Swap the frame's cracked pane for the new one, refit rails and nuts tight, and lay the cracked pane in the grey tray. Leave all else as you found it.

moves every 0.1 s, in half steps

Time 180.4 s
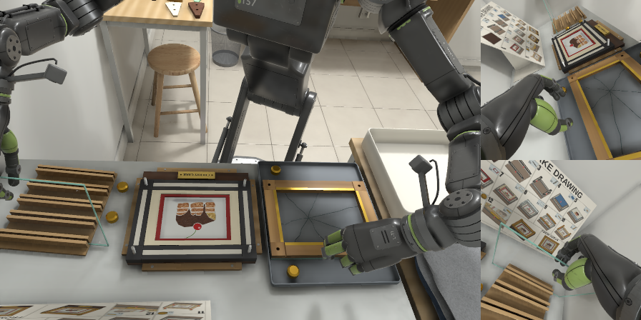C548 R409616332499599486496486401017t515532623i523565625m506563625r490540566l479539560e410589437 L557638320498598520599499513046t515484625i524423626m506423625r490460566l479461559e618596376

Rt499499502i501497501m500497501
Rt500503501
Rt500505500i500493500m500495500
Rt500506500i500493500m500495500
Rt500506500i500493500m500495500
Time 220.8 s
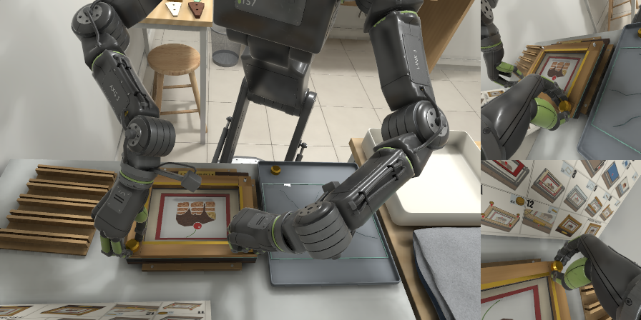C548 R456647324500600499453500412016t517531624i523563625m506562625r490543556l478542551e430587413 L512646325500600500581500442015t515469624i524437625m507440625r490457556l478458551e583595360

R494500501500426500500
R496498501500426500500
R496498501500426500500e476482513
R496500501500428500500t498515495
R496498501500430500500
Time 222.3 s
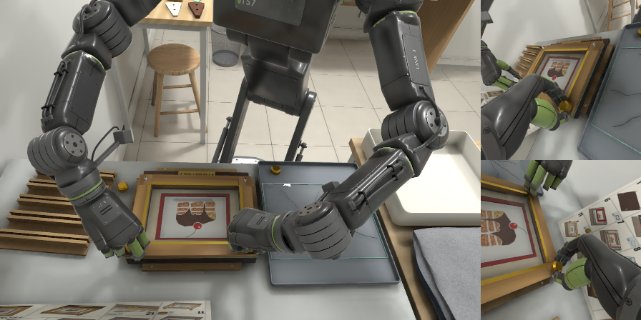C548 R456647324500600500577500436017t516531624i523564625m506562625r490543556l478542551e432585411 L512646325500600500581500442015t515469624i524438625m507440625r490457556l478458551e583595360

hold
R502484500498498498500t498515495i499491497
R502484498
R502484498
R502484498
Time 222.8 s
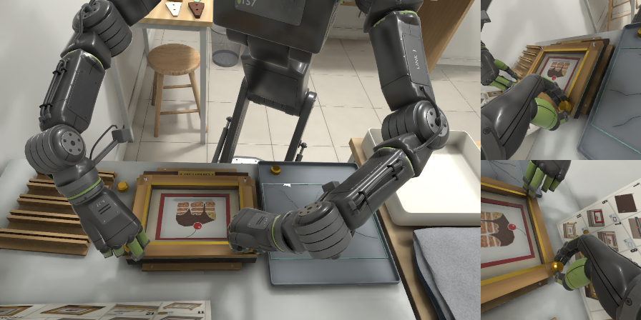C548 R456645323500600500577499437016t512532624i524563625m507563626r490543556l478542551e433584410 L512646325500600500581500442015t515469624i524437625m507440625r490457556l478458551e583595360

R502494502500498500500t501512497i498493498
R502500502t502509498i499495499m500495498
R500504502t503509498
R501506504
R501504504
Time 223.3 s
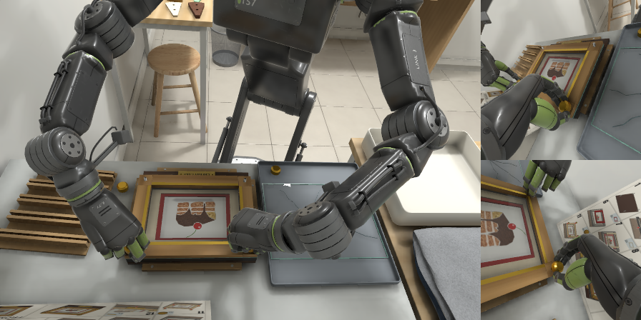C548 R456646322500600500578499437016t513531624i524563625m507563625r490543556l478542551e434584410 L512646325500600500581500442015t515469624i524438625m507440625r490457556l478458551e583595360

R501504504500504500500
R499504504500528500500t503512497i498494498m500495498
R497504505500554502500t504513496i498493497m500494497e452500534
R497504507500566500500t504515495i498492497m499493497
R499504506502566498500
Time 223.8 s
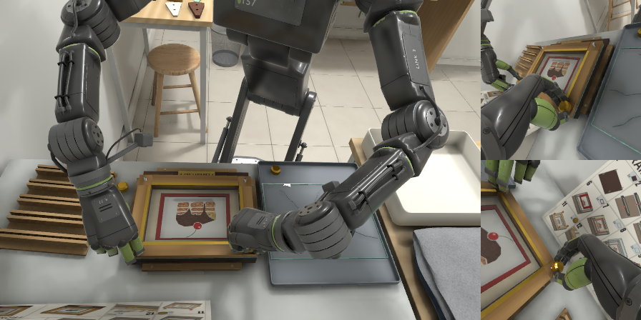C548 R455646323500600499553499415016t513532624i524563625m506563625r490543556l478542551e426584415 L512646325500600500581500442015t515469624i524438625m507440625r490457556l478458551e583595360

R499504506502564498500t504514496e482496514
R501506506500564500500
R502506508502568502500
R500504508502572500500
R501506506500578500500
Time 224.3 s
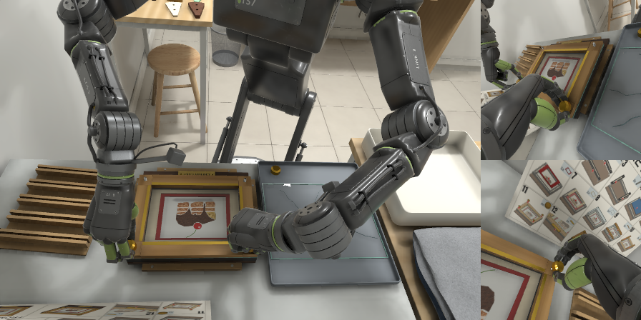C548 R455646323501600499486499401016t514532624i524563625m506563625r490543556l478542551e423583417 L512646325500600500581500442015t515469624i524438625m507440625r490457556l478458551e583595360

R502506508502588502500
R504506507502596502500
R504506507502600500500
R504506507502598500500e584506453
R504506507502598502500e600498450
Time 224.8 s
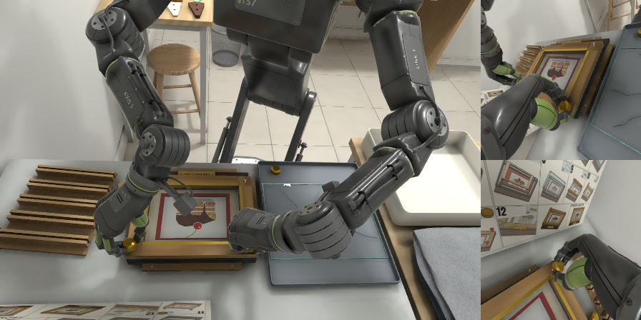C548 R455646324501600499414500449016t513532624i524563625m506563625r490543556l478542551e439587408 L512646325500600500581500442015t515469624i524438625m507440625r490457556l478458551e583595360

R506506509502584502500e597490456
R506506509502546502500
hold
R501506506500502500500
hold
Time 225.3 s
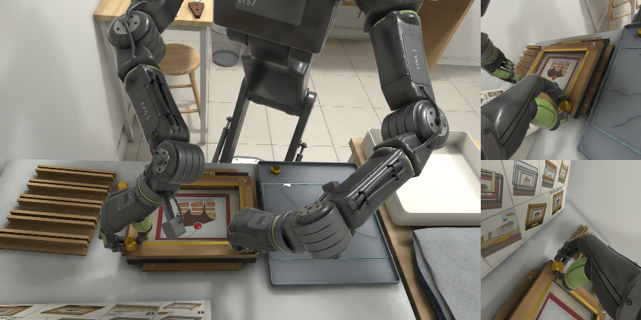C548 R455646324500600499403500476016t514532624i524563625m506563625r490543556l478542551e451585402 L512646325500600500581500442015t515469624i524438625m507440625r490457556l478458551e583595360

hold
R501498504
R500492502 Lt503484495
R500486500
R500482500500496500500
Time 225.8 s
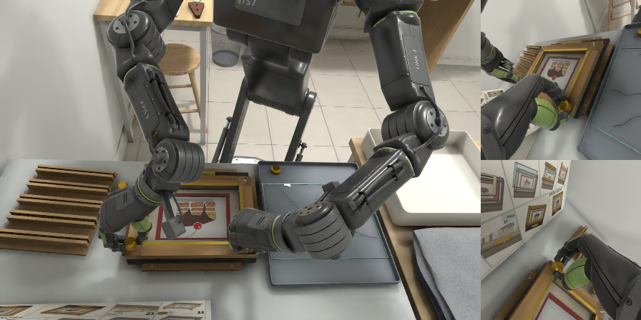C548 R456644324500600499403500476016t515532624i524563625m506562625r490543556l478542551e451584402 L512646325500600500581500442015t516469624i524438625m507440625r490457556l478458551e583595360

R500486500500478500500
R500492500500454500500
R500496500500432500500
R500496502498418498500e421498536
R500496502498418498500
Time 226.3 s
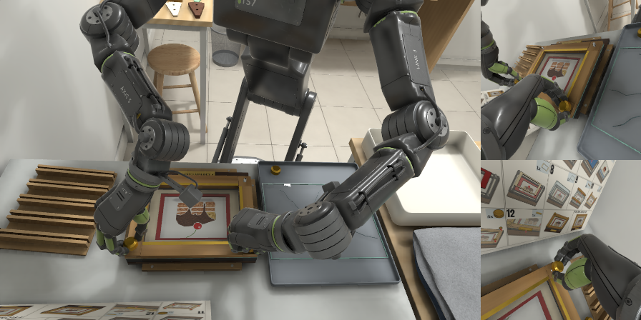C548 R456643323500600500425500434016t515532624i524563625m506562625r490543556l478542551e437584408 L512646325500600500581500442015t516469624i524438625m507440625r490457556l478458551e583595360

R500496502498422500500
R500498502498426500500e452490528
R498498502500426498500
R498496502500428498500
R500496502500428500500
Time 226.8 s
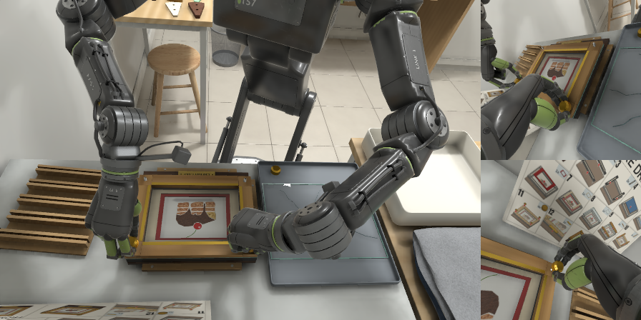C548 R456644324500600500494500400016t515532624i524563625m506562625r490543556l478542551e424582416 L512646325500600500581500442015t516469624i524438625m507440625r490457556l478458551e583595360

R500496502498430500500e488486502
R498496500498432498500
R498496500498434498500
R502496502498434500500
R503498504498436500500
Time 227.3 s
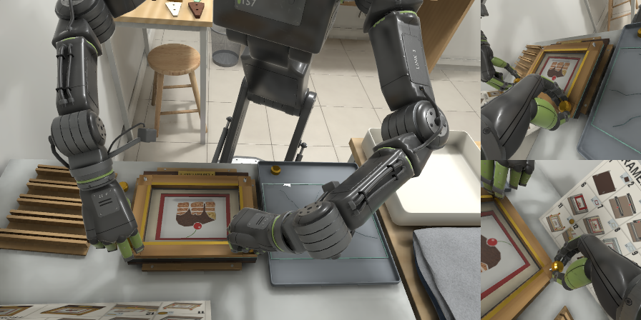C548 R456643323500600500554500416016t515532624i524563625m506562625r490543556l478542551e423581416 L512646325500600500581500442015t516469624i524438625m507440625r490457556l478458551e583595360

R503498504498436500500
R503496504498442500500
R503496504500466500500
hold
R501498504
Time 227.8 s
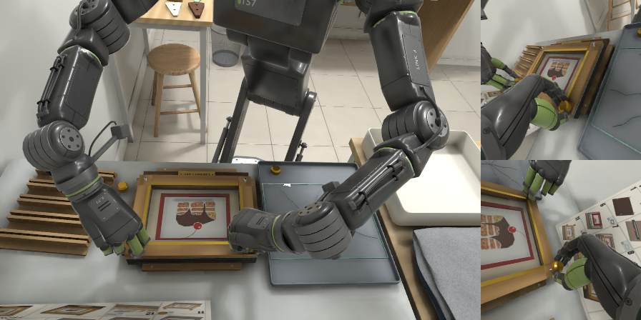C548 R456643323501600500578499437016t515532624i524563625m506562625r490543556l478542551e432583410 L512646325500600500581500442015t516469624i524438625m507440625r490457556l478458551e583595360

hold
hold
R499502506
R499506506
R499508506
R501508506500500502500
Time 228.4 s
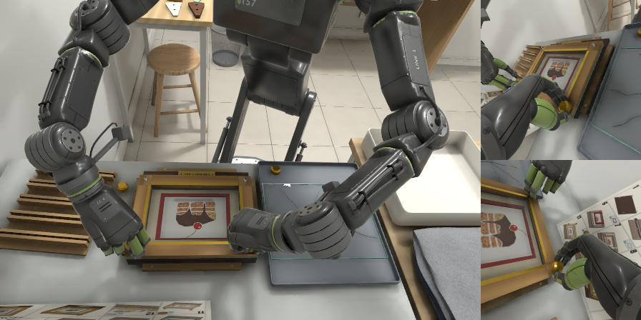C548 R456645324501600500578499437016t515532624i524563625m506562625r490543556l478542551e431584411 L512646325500600500581500442015t516469624i524438625m507440625r490457556l478458551e583595360

R501508504
R501506504
R501504504
R501506504t501514496m501494498
R501508504
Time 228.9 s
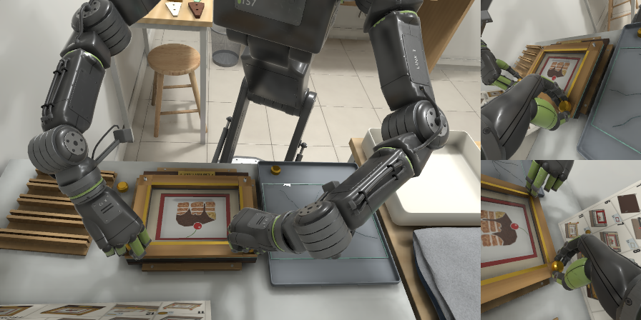C548 R456646324500600500578500437016t515531624i524563625m506562625r490543556l478542551e432584411 L512646325500600500581500442015t516469624i524438625m507440625r490457556l478458551e583595360

R499510504500508500500e498500500
R498510502500532500500
R499502504500554502500
R499502506500564500500
R499504506500566500500e475502519
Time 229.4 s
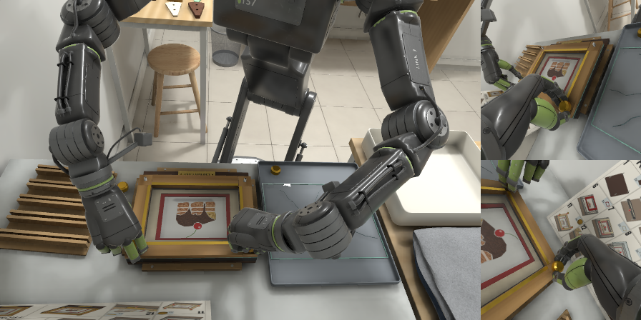C548 R456648324499600499553500415016t514531624i524562624m507562625r490543556l478542551e425583416 L512646325500600500581500442015t516469624i524438625m507440625r490457556l478458551e583595360

R501502504502566500500
R501504506502568500500e499508504
R501504506500572500500
R501504504500574500500
R501504504502580500500t504515496
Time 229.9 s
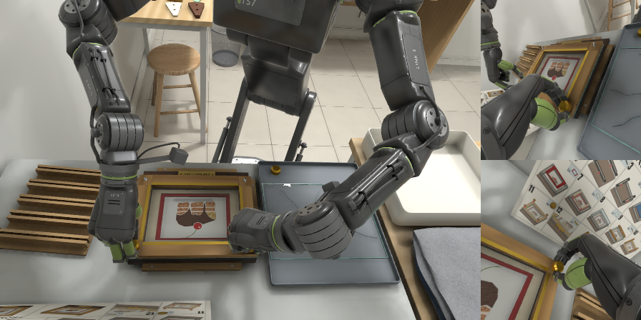C548 R456647324500600499491499400016t513531624i524562624m507562625r490543556l478542551e424585417 L512646325500600500581500442015t516469624i524438625m507440625r490457556l478458551e583595360

R501504504502590500500
R501504504500598502500
R501504504500600502500e581510454
R500506502502598502500
R500506502502596500500
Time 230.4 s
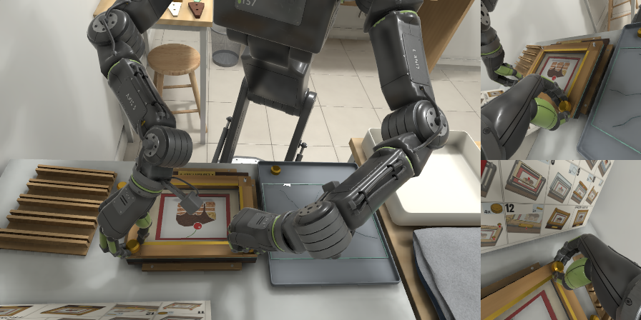C548 R456647323500600500417500444016t514531624i524562624m507562625r490543556l478542551e442588407 L512646325500600500581500442015t516469624i524438625m507440625r490457556l478458551e583595360

R501504504500578500500e595482455
R501504504500542502500
R501504504
hold
hold
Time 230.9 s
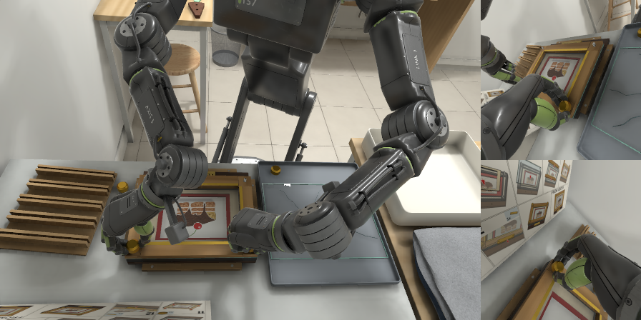C548 R456647323499600500403499477016t514531624i524562624m507562625r490543556l478542551e454585401 L512646325500600500581500442015t516469624i524438625m507440625r490457556l478458551e583595360

R499502506t503510497i499495499m500497499 L501500504500498500500t502490497i498507498m500502499
R497500507500490500500t500502500i500499500m500499500 L503498504500490500500t500498500i500501500m500501500
R497500505500454500500t500498500i500501500m500502500 L503498504500454498500t500502500i500498500m500498500
R496500503500418498500t499496500i500503500m500504500e405500537 L503498504500418498500t500504500i500497500m500497500
R497498505500402498500t500494500i500507500m500506500r500499501l500499501 L503496504500402500500t501506500i500494500m500492500r500501501l500501501
